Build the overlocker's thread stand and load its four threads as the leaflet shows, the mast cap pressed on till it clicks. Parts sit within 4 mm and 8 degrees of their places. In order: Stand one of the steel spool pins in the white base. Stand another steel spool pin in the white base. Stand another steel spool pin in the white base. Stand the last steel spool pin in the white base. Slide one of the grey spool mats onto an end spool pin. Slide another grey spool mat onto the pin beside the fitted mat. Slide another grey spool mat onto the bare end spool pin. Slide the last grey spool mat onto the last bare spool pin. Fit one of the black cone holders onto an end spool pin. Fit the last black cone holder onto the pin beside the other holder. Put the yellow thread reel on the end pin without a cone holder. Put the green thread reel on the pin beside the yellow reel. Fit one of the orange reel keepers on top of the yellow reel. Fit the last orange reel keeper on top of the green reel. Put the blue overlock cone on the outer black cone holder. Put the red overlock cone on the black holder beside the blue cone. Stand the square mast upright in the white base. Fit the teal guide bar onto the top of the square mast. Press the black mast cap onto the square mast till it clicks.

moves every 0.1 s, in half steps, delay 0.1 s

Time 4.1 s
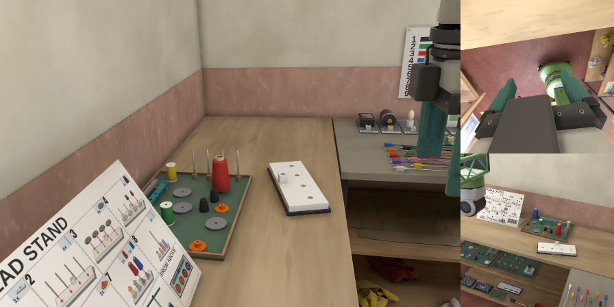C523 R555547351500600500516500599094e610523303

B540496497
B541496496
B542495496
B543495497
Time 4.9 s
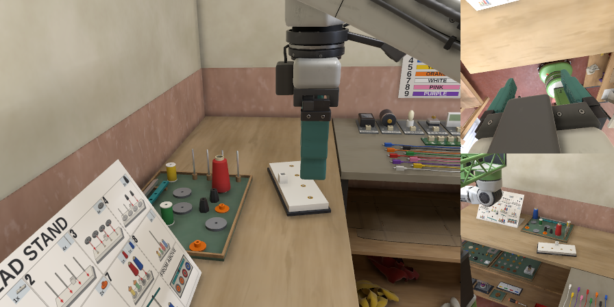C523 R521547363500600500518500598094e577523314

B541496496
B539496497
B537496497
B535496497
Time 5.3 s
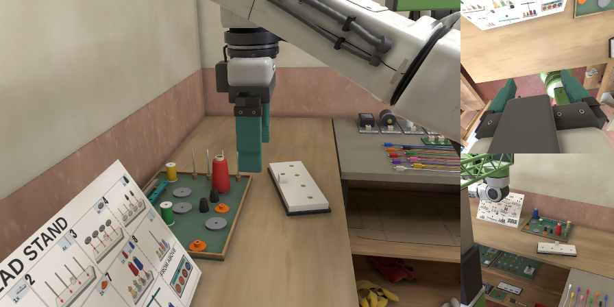C523 R502547371500600500519500598094e555523321

B533497497
B531497497
B528497497
B525497498
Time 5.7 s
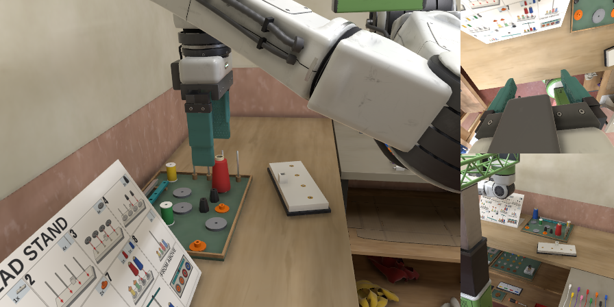C523 R489547376500600500520500598094e544523325

B522498498
B518498498
B514498499
B511499500
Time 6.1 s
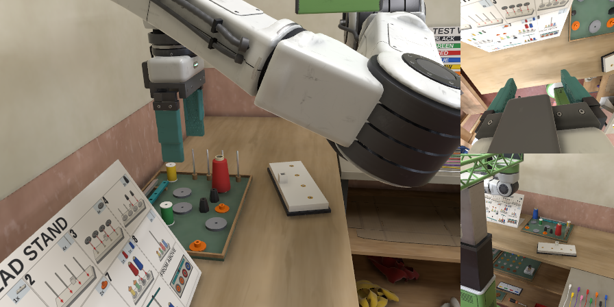C523 R479547381500600500520500598094e533523329

B507500499
B504500499
hold
hold
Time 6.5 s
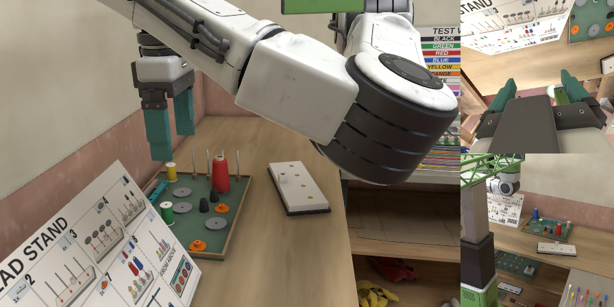C523 R476547381500600500521500598094e531523330

hold
hold
R498508508500500500460e501496498
R497518521500500500460e493490501
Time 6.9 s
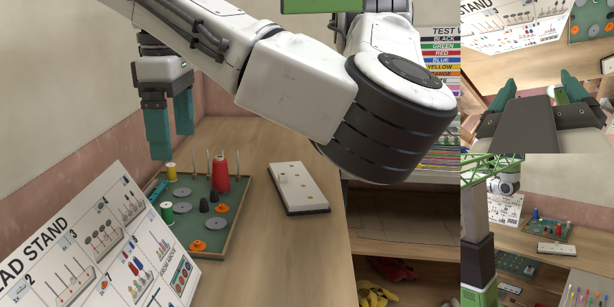C523 R476548382500600500521500598094e531523330

R492526547500500500460e479472503
R487532571e450490517
R482532591500500500460e423512533
R480532601500500500460e413522541
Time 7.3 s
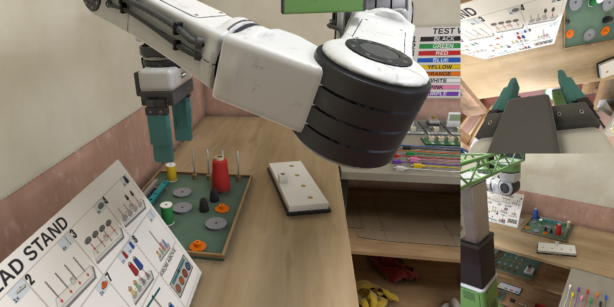C523 R474553393500600500521500598078e526520331

R482528606502500501460e413500546
R484528607502500501460e412492552
R490528608500498500464e414502557
R496528608e415502566
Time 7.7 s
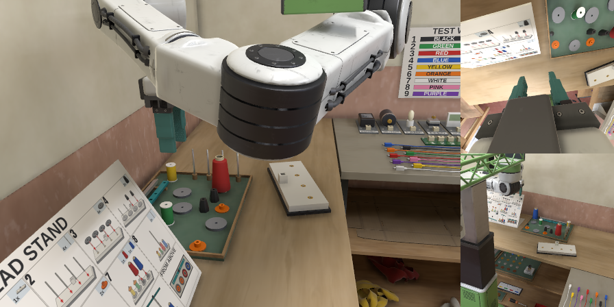C523 R470560417501600500520500598037e503521344

R505528608e422494565
R511528606e426492570
R515526606e430492576
R521528607e434496582
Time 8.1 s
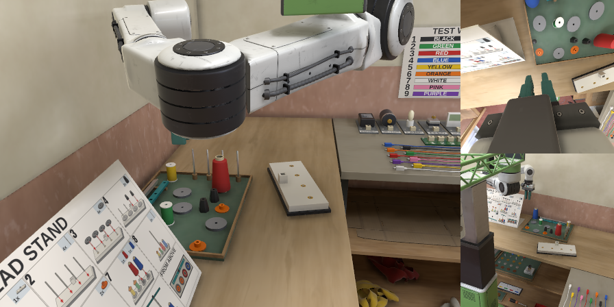C523 R472566440500600499519500598019e486520360

R526528607502500501500e438496586
R529528606e443502595
R532528603e450508600
R535528602
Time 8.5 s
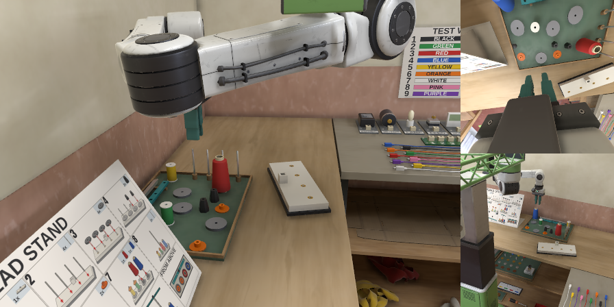C523 R478572462500600500519500598019e474520380

R537526601
R540528600
R542528601
R542528601500498500500e486518612
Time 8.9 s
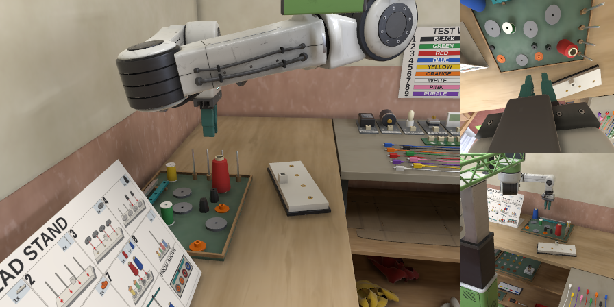C523 R486578483500600500519500598019e468525403

R542530601e492510613
R541530598
R541532594
R537532587
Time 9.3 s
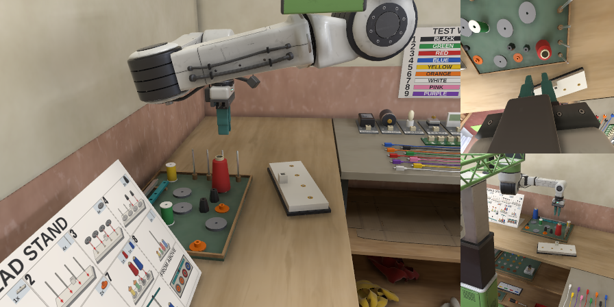C523 R495585503500600499518501598019e467528426

R531532576
R527530565e516512567
R521530549
R515528535
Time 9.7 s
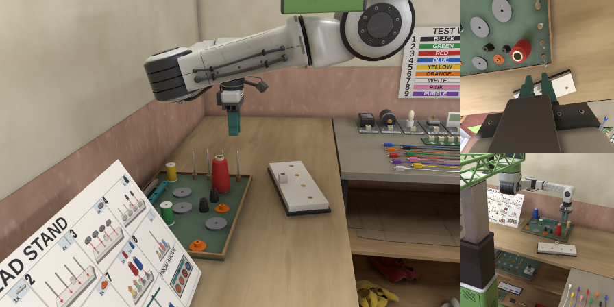C523 R500592517500600499518501598019e471531441

R507522519
R503514508
R501506503
R502502501
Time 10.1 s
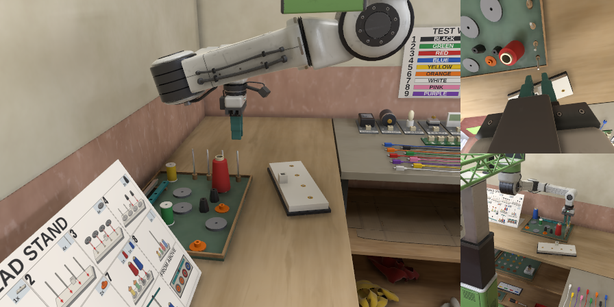C523 R501595520500600500518500598019e472534443

hold
hold
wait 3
R497510503
R496526505
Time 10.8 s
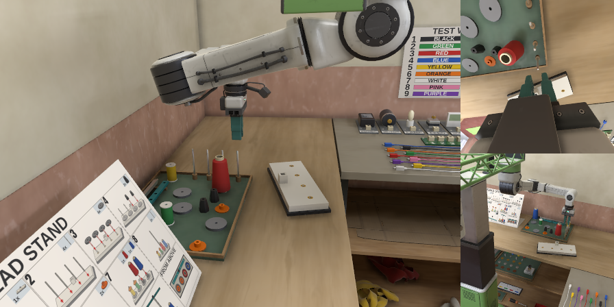C523 R501595520500600500519500598019e472534443

R497552503
R499570502e511532501
R500572500e511532501
R500560500e509526500
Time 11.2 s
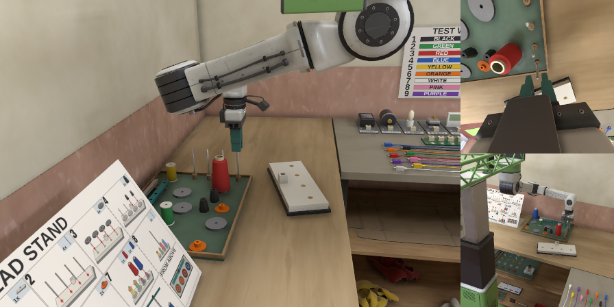C523 R501609521500600500519500598019e474540443

R501542498
R500524500
R500510500
hold
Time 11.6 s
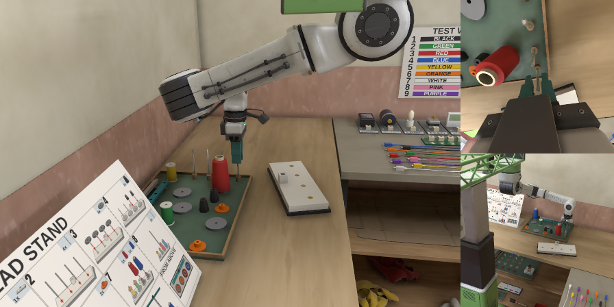C523 R501615521500600500519500598019e475543443

hold
hold
hold
R500500500500500500480
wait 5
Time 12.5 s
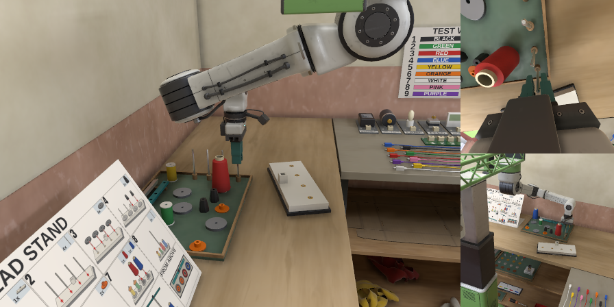C523 R501615521500600500519500598007e475543443

hold
hold
R502496501
R502486501
R502474501
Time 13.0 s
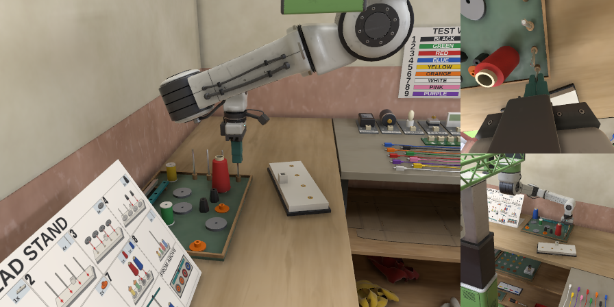C523 R501615521500600500518500598005e475543443

R508458502
R522448506
R555450514e503478532
R582460522e512486550
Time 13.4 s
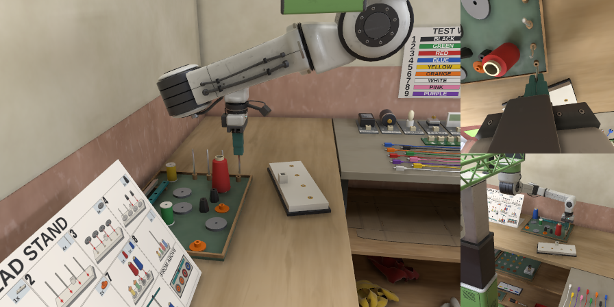C523 R504606522500600500518500598005e475539446

R599472528e523492565
R603482530
R601488529
R596494526
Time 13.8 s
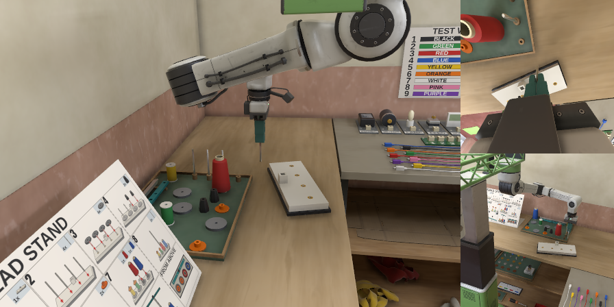C523 R524600528500600500519500598005e480539460

R584500523e536504556
R572504520
R554512516
R539518511
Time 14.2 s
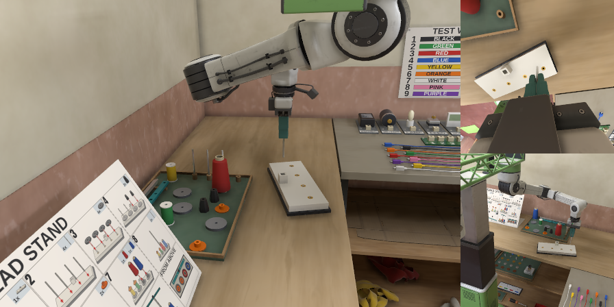C523 R541601532500600499519501598005e488540470

R522516506
R510514502
hold
hold
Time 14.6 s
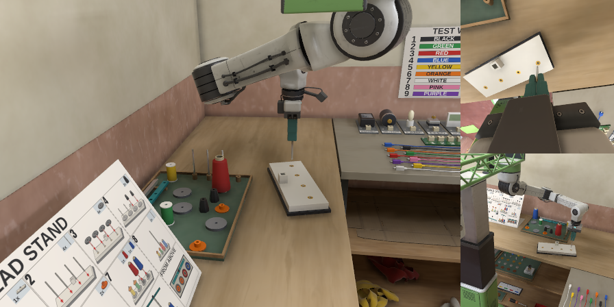C523 R545604533500600500518500598005e490542472

hold
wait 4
R499510502
R498522504
R499526502
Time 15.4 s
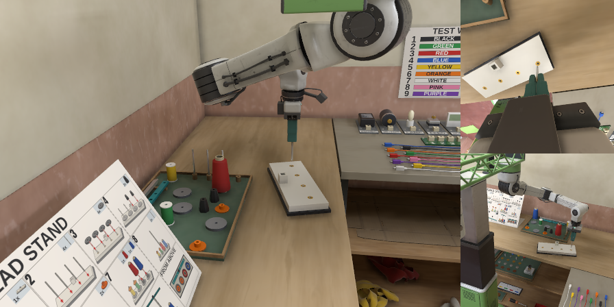C523 R545605534500600500518500598005e490542472

R500524500
R500524500
R500524500e504506502
R500522500
